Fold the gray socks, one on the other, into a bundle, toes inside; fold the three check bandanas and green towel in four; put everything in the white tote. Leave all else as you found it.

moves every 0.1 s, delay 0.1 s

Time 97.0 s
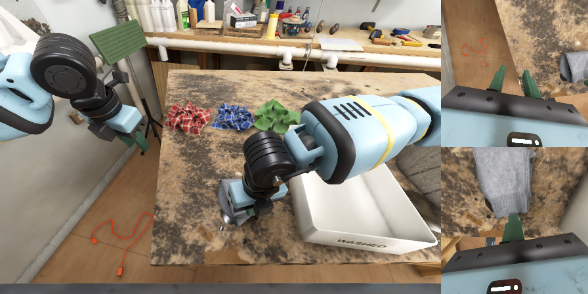C547 R518605294500600500597500524000e593529296 L446577325506598519594501466036e377542278 E500547

R493476513500502500500
R493481512
R495489507
hold
hold
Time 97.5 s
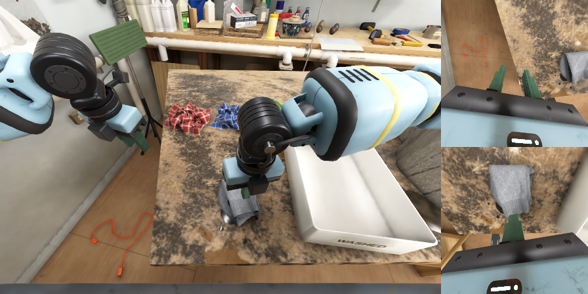C547 R515595299500600500598500522000e591525295 L446577325506598519594501466036e377542278 E500547

hold
R500503507500501500540e500498500
R500505514500503500540
R500508519500503500540
R500510519500503500540
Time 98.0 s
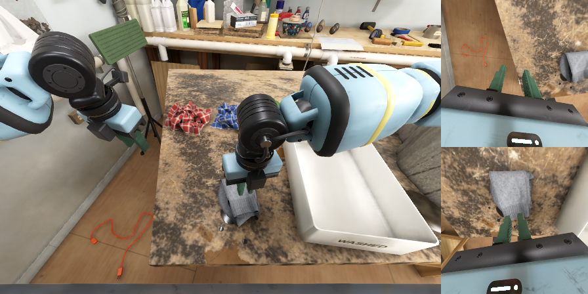C547 R515597304500600500598500519029e590525296 L446576324506598519594501466036e377542278 E500547

R500513516500504500540
R500515512500504500540
R500518508500502500540
R500519506500501500538
R500517503500500500500
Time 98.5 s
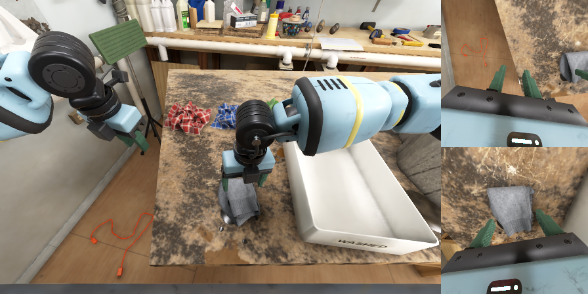C547 R515605310500600500599500514101e589531297 L446577324506598519594501466036e377542278 E500547

R500513502
R500507500
hold
hold
hold
R499508500
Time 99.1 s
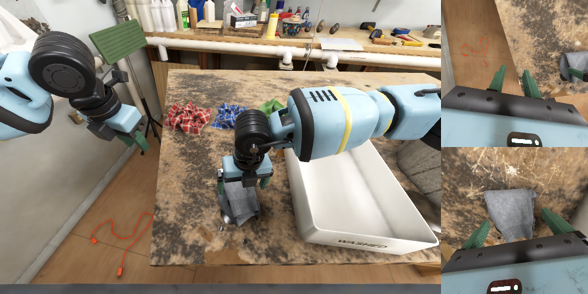C547 R515609310500600500599500514110e588533298 L446577324506598519594501466036e377542278 E500547

R499516500
R500519500
R500517500501500500500e498506501
R500511500e497502501
hold
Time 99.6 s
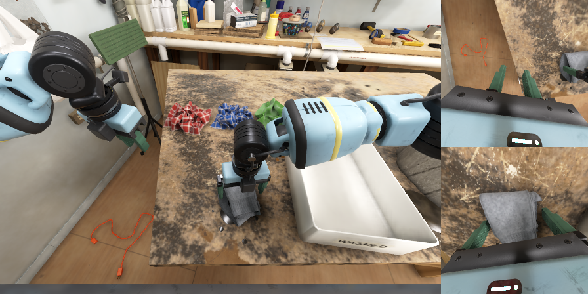C547 R515617310500600501599500514110e587537298 L446577325506598519594501466036e377542278 E500547

hold
hold
hold
R500502500
R500505500499499500500
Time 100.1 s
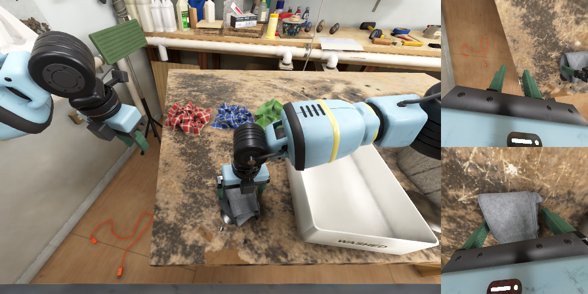C547 R515617310500600501599500514110e587537298 L446577324506598519594501466036e377542278 E500547

R500506500
R500506500
R500506500
R500506500
R500500500
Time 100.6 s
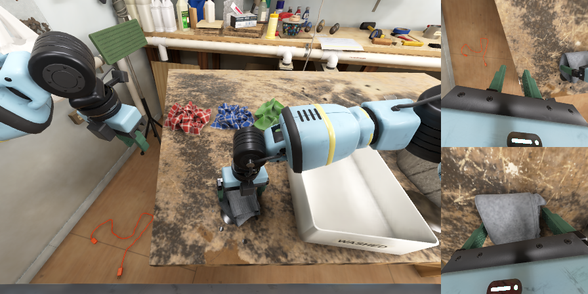C547 R514620310499600500599501515110e587539299 L446577324506598519594501466036e377542278 E500547

hold
hold
hold
hold
hold
R500500500500500500497
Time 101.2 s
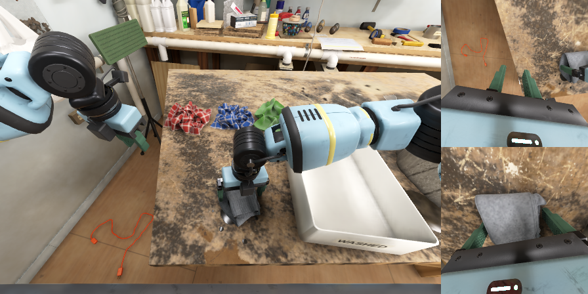C547 R515620310500600500599500515110e587539299 L446577324506598519594501466036e377542278 E500547

hold
R500500500500500500497
hold
R500501500500500500497
hold
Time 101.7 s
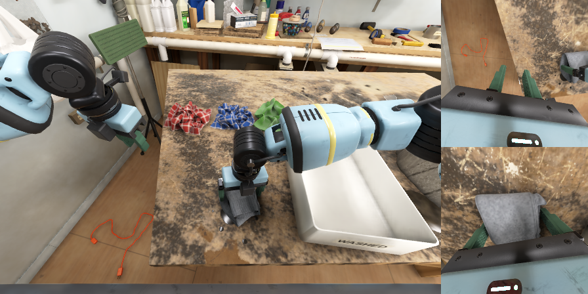C547 R514620310499600500599501515101e587539299 L446577324506598519594501466036e377542278 E500547

R500500500500500499497
hold
R500500500500500500497
hold
R501501500500500500497
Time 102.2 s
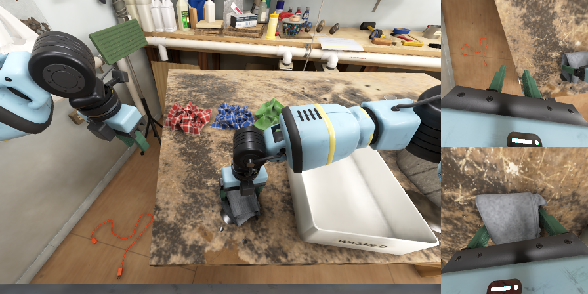C547 R515620310500600500599500515095e587539299 L446577324506598519594501466036e377542278 E500547

hold
R500500500500500500497
R500501500
R500502500500500500497
hold
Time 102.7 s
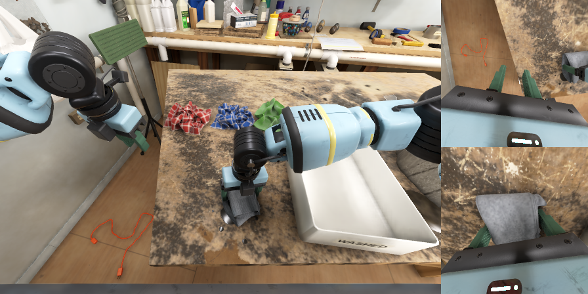C547 R514620310499600500599501515087e587539299 L446577324506598519594501466036e377542278 E500547

R500501500500500499497
hold
R501502500500500499497
hold
R501501500500500500497
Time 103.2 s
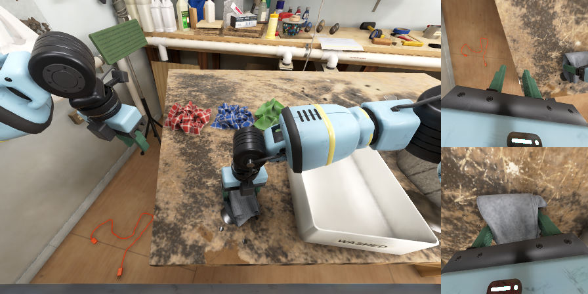C547 R514620310500600500599500515081e587539299 L446577324506598519594501466036e377542278 E500547

hold
R501502500500500499497
hold
R500502500500500499497
hold
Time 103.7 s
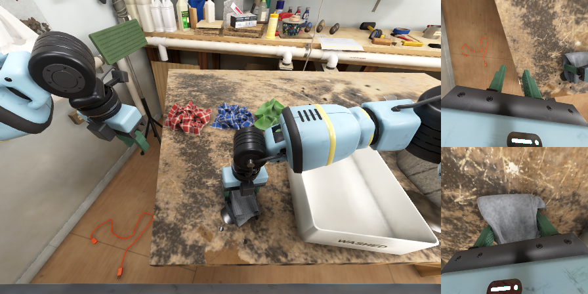C547 R514620310499600500599501515073e587539299 L446577324506598519594501466036e377542278 E500547

R501501500500500500497
hold
R501502500500500499497
hold
R501501500500500499497
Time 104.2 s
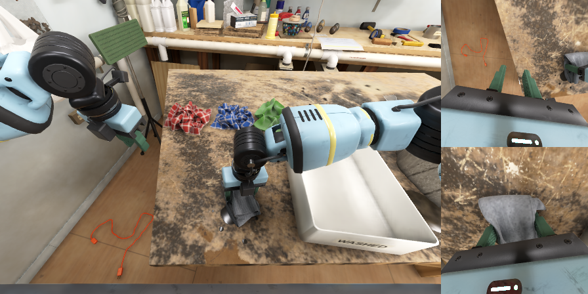C547 R514620310499600500599501515067e587539299 L446577324506598519594501466036e377542278 E500547

hold
R500502500500500499497
hold
R501501500500500500497
hold
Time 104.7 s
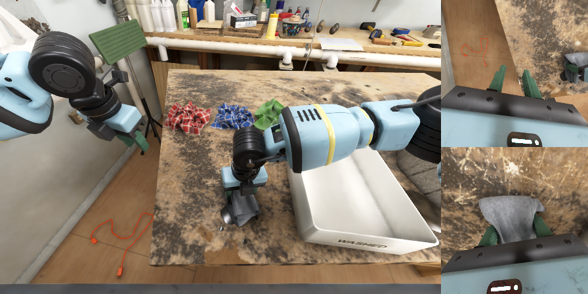C547 R515620310499600500599501515059e587539299 L446577324506598519594501466036e377542278 E500547

R500502500500500500497
hold
R500501500500500499497
hold
R501502500500500499497
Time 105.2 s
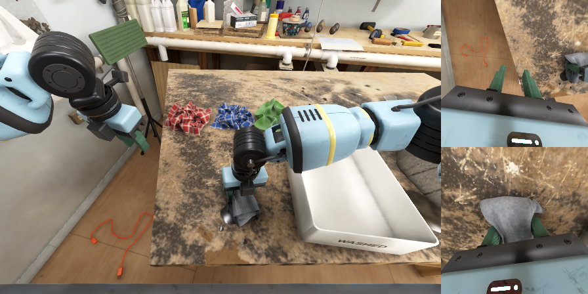C547 R514620310500600500599500515053e587539299 L446577324506598519594501466036e377542278 E500547

hold
R501501500500500500497
hold
R500502500500500500497
hold
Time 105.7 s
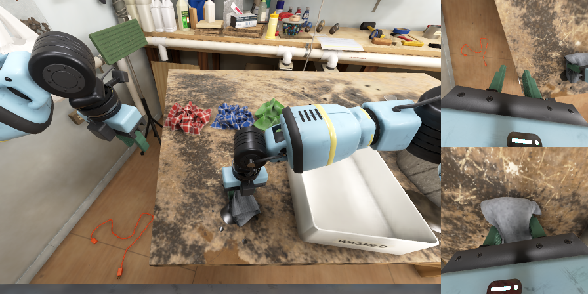C547 R514620310499600500599501515046e587539299 L446577324506598519594501466036e377542278 E500547

R501501500500500499497
hold
R500502500500500499497
hold
R500502500500501500497
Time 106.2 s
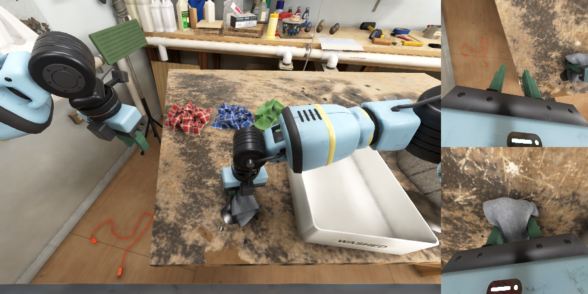C547 R514620310500600500599500515040e587539299 L446577324506598519594501466036e377542278 E500547

hold
R501501500500500500497
hold
R501502500500500499497
hold
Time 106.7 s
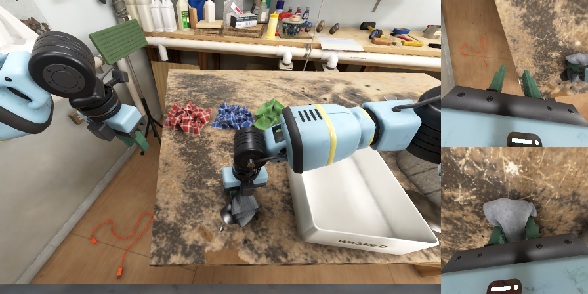C547 R515620310500600500599500515033e587539299 L446577324506598519594501466036e377542278 E500547

R500501500500500500497
hold
R500502500500500500497
hold
R501501500500500500497
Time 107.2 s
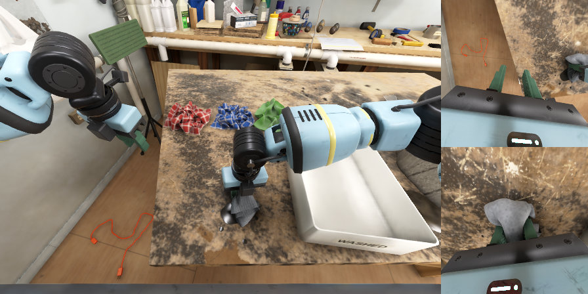C547 R514620310499600500599501515029e587539299 L446577324506598519594501466036e377542278 E500547

hold
R500502500500500499497
hold
R500502500500500500497
hold
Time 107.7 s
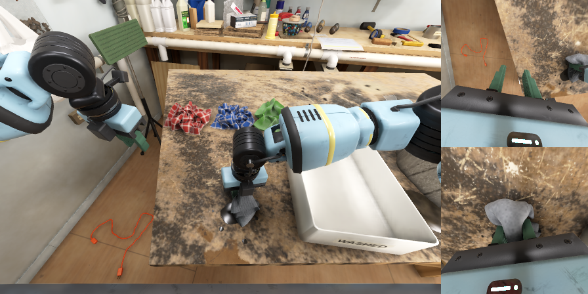C547 R514620310500600500599500515024e587539299 L446577324506598519594501466036e377542278 E500547

R501502500500500500497
hold
R500499500
R500492500
R501483501500500500497
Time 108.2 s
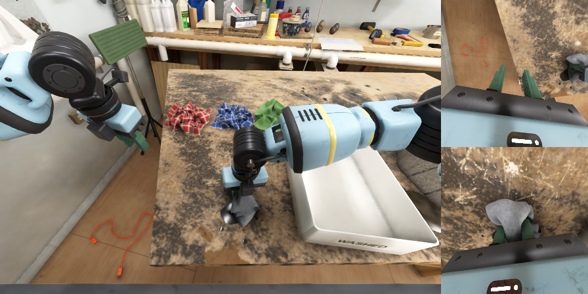C547 R514618310500600500599500515022e587538298 L446577324506598519594501466036e377542278 E500547

R501473501
R501466501500501500500
R502465502500503500500
R504467502500505499500
R510469504500508499500
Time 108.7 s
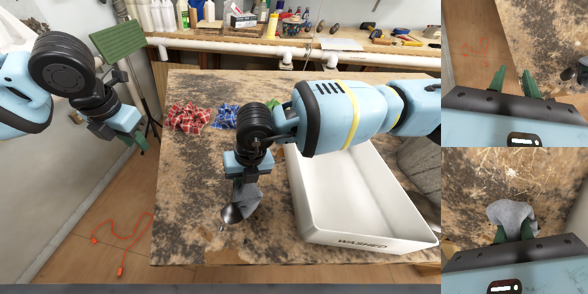C547 R516602311500600500599500511021e590530297 L446577324506598519594501466036e377542278 E500547

R517468506500512500500e517482490
R524469508499514500500e522481487
R529471509499514500500
R531476510500514500500
R531482510500514500500
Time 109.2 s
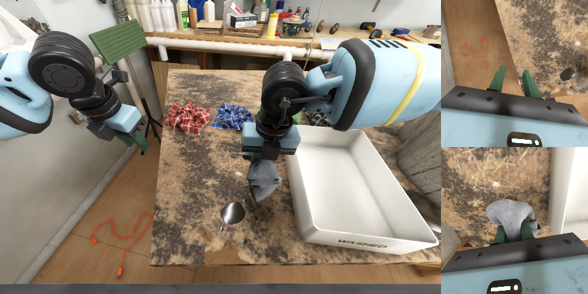C547 R529586315500600500599500487021e601522290 L446577324506598519594501466036e377542278 E500547

R529489510500514500500
R527495511500515500500
R524499511501516500500
R523500511501516500500e514500490
R522500510501515501500e514499489
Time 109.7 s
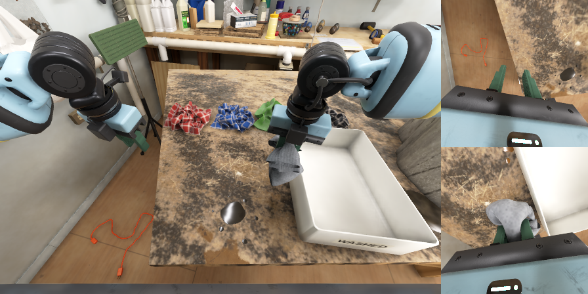C547 R543583320500600501591501459021e611522283 L446577324506598519594501466036e377542278 E500547

R522499510501515501500
R522500511501516501500
R522499512501516501500
R522500512501516500500
R522500511501516500500
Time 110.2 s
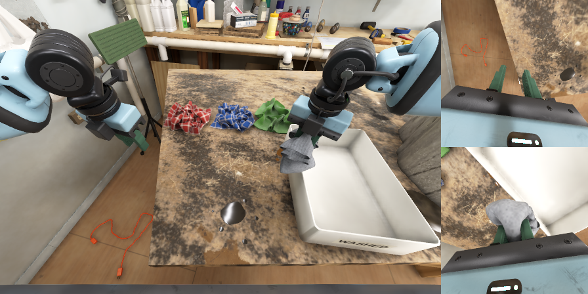C547 R555582326498600503576503435021e617522278 L446576324506598519594501466036e377542278 E500547

R521500511501516501500
R521500511501515501500
R522500512501515501500e507500493
R521500512501516501500e506500494
R521500512502516501500e506501494
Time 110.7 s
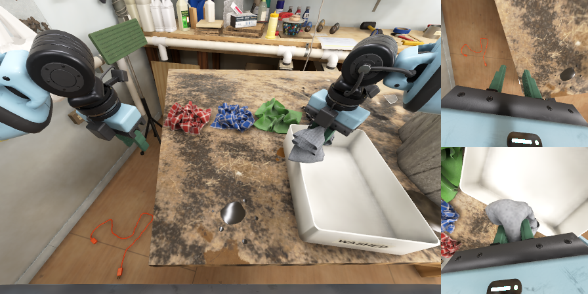C547 R566583333498600505553506415021e622524274 L446576324506598519594501466036e377542278 E500547

R521501511501516500500e505501495
R521500511501516500500
R521499511501516501500
R522501510501516501500
R522501510502515501500
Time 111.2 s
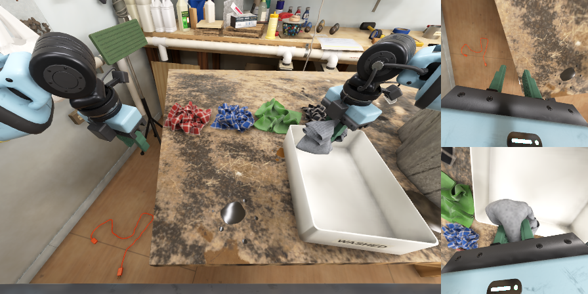C547 R578583339498600508526508404021e624525272 L446577324506598519594501466036e377542278 E500547

R523506511502515500500
R524513512502516500500
R524522512503516500500
R523530510503515500500
R517533507502513500500e503510499
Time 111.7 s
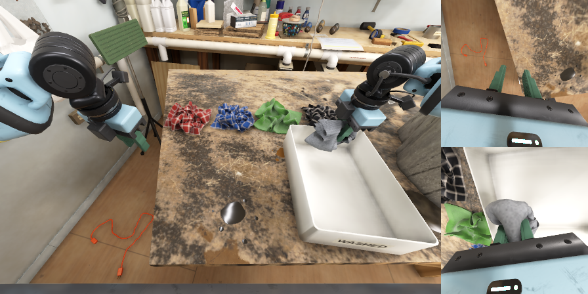C547 R591592345501599512497512401020e627530270 L446577324506598519594501466036e377542278 E500547

R510533505502510500500e500509502
R505533504502506500500e499512504
R502534502501502500500e498512505
R501531500
R500522500
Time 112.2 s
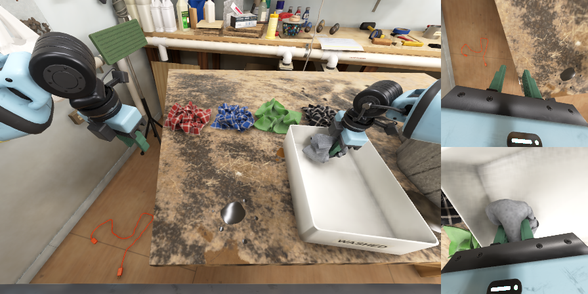C547 R594610346502599514487514402020e626535272 L446577324506598519594501466036e377542278 E500547

R500511501
R500504500
R500500500
hold
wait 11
R500502500
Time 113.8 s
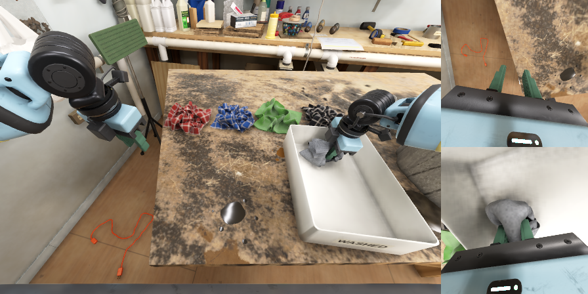C547 R594613346502599514488514402020e626537272 L446577324506598519594501466036e377542278 E500547

R500504501
R500505501
R500506501
R500506501
R500506501
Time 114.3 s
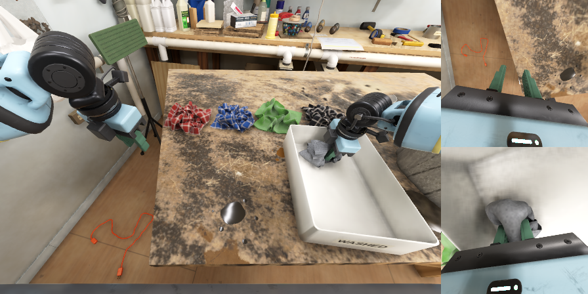C547 R594616347502599514488514402020e626538273 L446577324506598519594501466036e377542278 E500547

R499504500
R499502500
R500501500
hold
hold
R500499500499500501540
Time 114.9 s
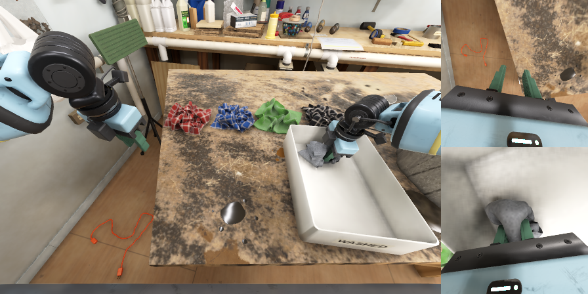C547 R594617347502599514488514402020e626538273 L446577324506598519594501466036e377542278 E500547

R500499499499500501540
R500499499500500500540
R500498499500500500537
R500497499500500500500
hold
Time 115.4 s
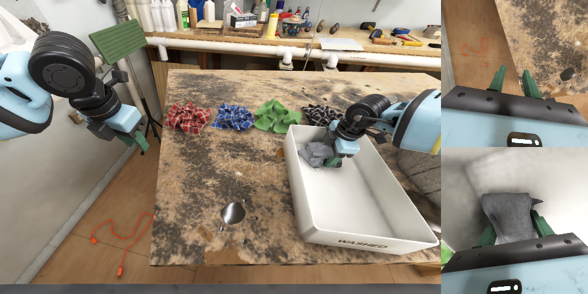C547 R594616346501599513488513402074e626538273 L446577324506598519594501466036e377542278 E500547

R500499500
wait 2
R499488500
R499474499
R500462498
R500458498e503482493
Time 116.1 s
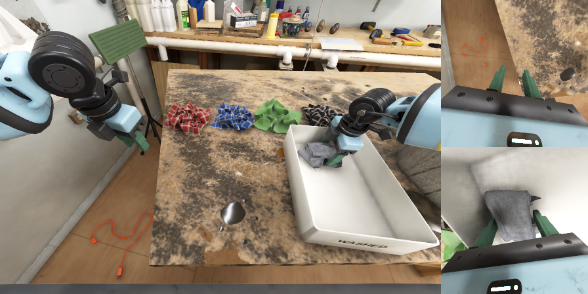C547 R593608346501599513488513402076e627535271 L446577324506598519594501466036e377542278 E500547

R500461498500500500500
R499467498501499499500
R499476498500494497500
R500481498500489496500
R500484498500486495500
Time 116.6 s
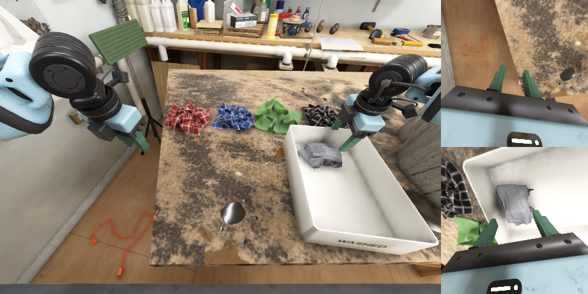C547 R593591345503599514491515401076e628529269 L446577324506598519594501466036e377542278 E500547

R499485498501486495500
R498486498501486495500
R499487498500486495500
R498487498500485495500
R498487498500485495500
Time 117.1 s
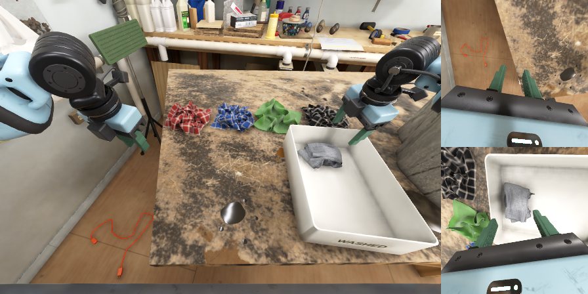C547 R593583344508598517521515403076e628526268 L446577324506598519594501466036e377542278 E500547

R498489498500486495500
R497490498500486495500e499492498
R496490498501486495500
R496490498501486495500
R496491498500486495500
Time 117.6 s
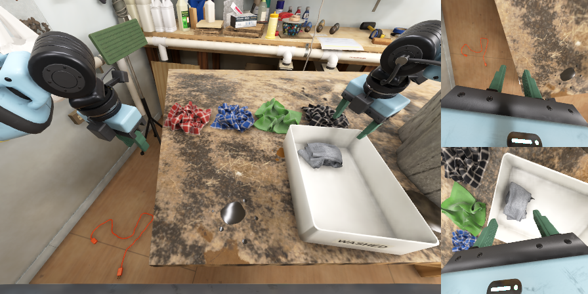C547 R591577343512597520545512412076e627523267 L446577324506598519594501466036e377542278 E500547

R496493498500485495500
R496494498501485495500
R496494497501486495500
R495494497500486495500
R494496498500486495500
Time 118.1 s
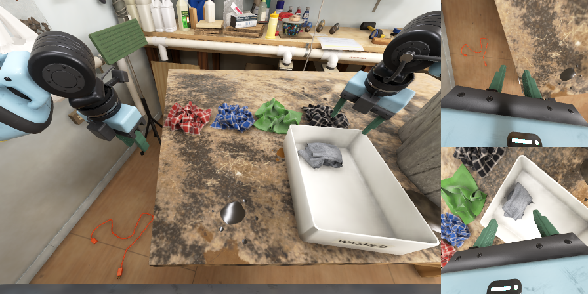C547 R589573341515596525571507429076e628521266 L446576324506598519594501466036e377542278 E500547

R494498498500486495500
R495498498500486495500
R496498498501489496500
R497499498501492497500e500496498
R498500499
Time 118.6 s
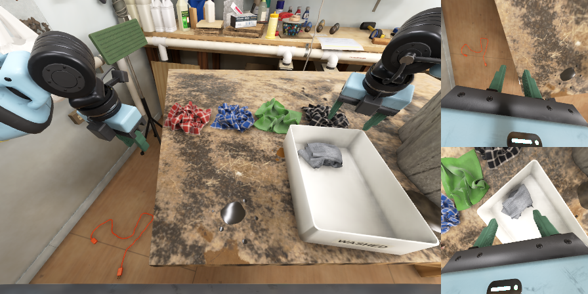C547 R586571340517594530586501448076e628520266 L446576324506598519594501466036e377542278 E500547

hold
hold
hold
R489500502500496500514 L499501506500499500540
R477501504500492500500 L498502513500499500540
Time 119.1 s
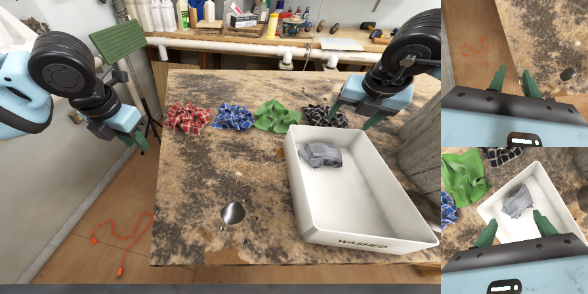C547 R584571341516594530588500452078e627520266 L446577325506598519594501467037e377542279 E500547

R465501507500489500500 L498504519500498500540
R459501509501487500500 L497504522500498500539
R457502509501486500500 L498504524500498500500
R458502510501485500500e479494519 L498505524501497500500
R459502510501485500500 L499506523501497500500
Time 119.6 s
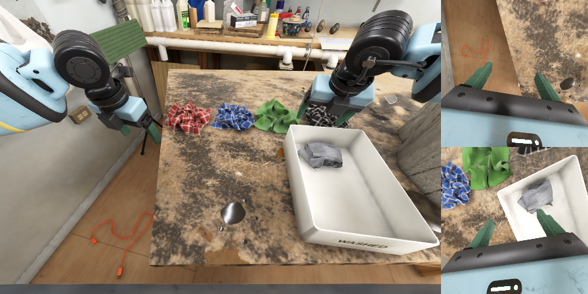C547 R563572345509593534597500474090e618518276 L445579337506598520595500470090e382543282 E500547

R458503511501486500500 L499506523
R458504511501486500500 L499506524500498500500
R459504512501486500500 L500506524500497500500
R460504512501486500500 L500506523501497500500
R460505512500486500500 L500507522
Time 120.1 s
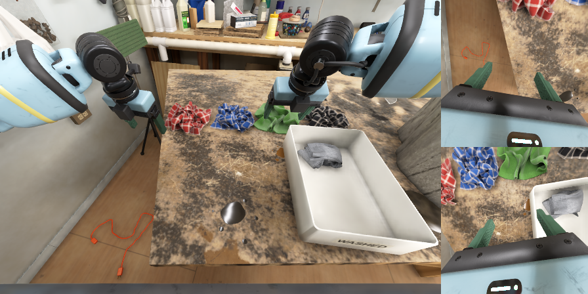C547 R541575351500593537600500501090e604519287 L445582350505598520597500475090e387545287 E500547

R460506513500485500500e472502516 L501507522501498500500
R461509514501485500500 L501507523501497500500
R462511514501486500500 L502507523502498499500e512499508
R462513514500486501500 L503508522502498499500
R462514515500486501500 L503509522501498500500
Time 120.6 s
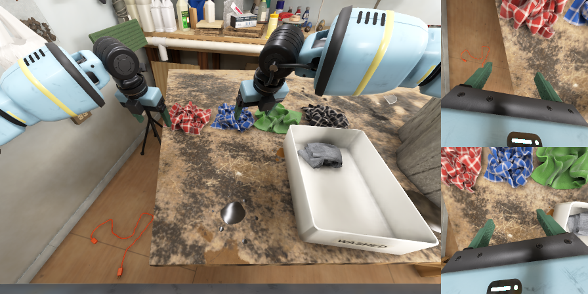C547 R520580358490593535596500527090e589522295 L445586362505597522598500479090e394546291 E500547

R462515516501486500500 L504510522501498500500
R463516517501486500500 L505509523502497500500
R465517516500486500500 L505509521
R472514513500489500500 L504508517501498500500
R480510510501492500500 L502506512
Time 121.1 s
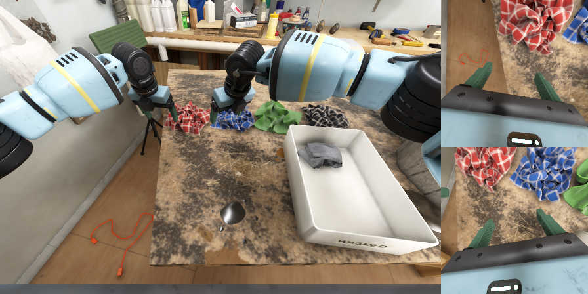C547 R501588367481593531586500550090e571531301 L448591373504597523598500483090e404547296 E500547

R489505505 L501503506
R496502501500498501500 L501501502
R500500500
R501500500500500500500
R500500500501501500497 L499500500501500500492
